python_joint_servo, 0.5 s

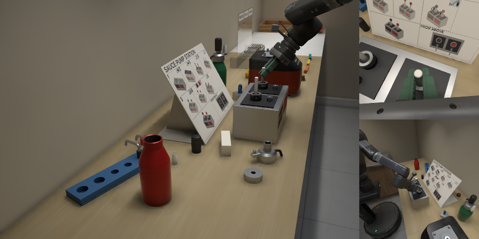R joints 45 44 67 46 60 90, 564 -372 188, 61 27 -74, 41 -91 1, 10. Torso joints 454. Base. Camera 401 873 540, 35 -85 -40, -93 -36 -4
arm.servo_j([0.785, 0.774, 1.173, 0.801, 1.045, 1.566])
arm.gripper.move(0.010)
torso.move(0.454)
base.move(0.000, 0.000, 0.000)

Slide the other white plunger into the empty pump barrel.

arm.servo_j([0.784, 0.771, 1.177, 0.801, 1.043, 1.565])
arm.gripper.move(0.030)
